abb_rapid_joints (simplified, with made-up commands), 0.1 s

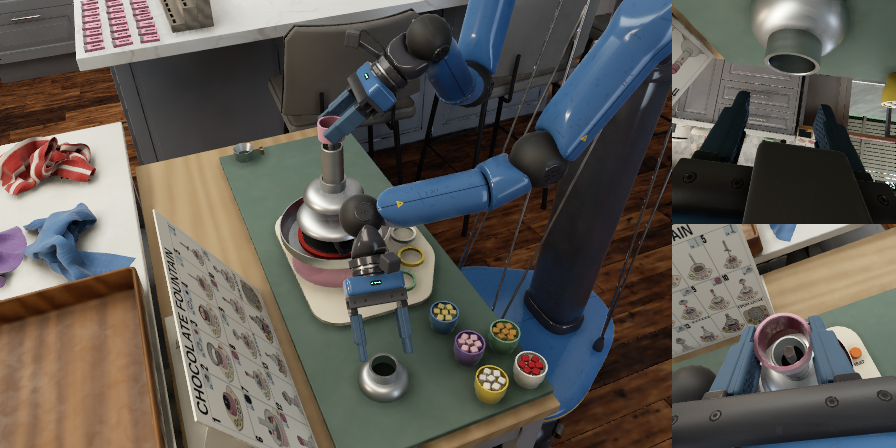R joints -38 18 116 -35 -95 -147, 563 1 336, 75 -14 -64, -18 -98 0, 46. L joints -8 23 64 -50 -86 -89, 597 319 103, 13 76 -64, -98 17 0, 63. Torso joints 687. Base. Camera 845 814 835, -25 -72 -64, -93 36 -3
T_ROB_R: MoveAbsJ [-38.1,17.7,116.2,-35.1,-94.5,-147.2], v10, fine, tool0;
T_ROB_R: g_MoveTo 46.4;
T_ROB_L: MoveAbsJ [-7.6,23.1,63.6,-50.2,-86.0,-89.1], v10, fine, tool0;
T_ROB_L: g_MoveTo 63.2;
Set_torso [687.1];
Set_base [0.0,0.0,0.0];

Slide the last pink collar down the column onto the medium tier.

T_ROB_R: MoveAbsJ [-38.0,16.7,115.4,-35.0,-93.1,-146.3], v50, fine, tool0;
T_ROB_R: g_MoveTo 36.7;
T_ROB_L: MoveAbsJ [-7.6,23.9,58.7,-50.5,-83.4,-85.9], v200, fine, tool0;
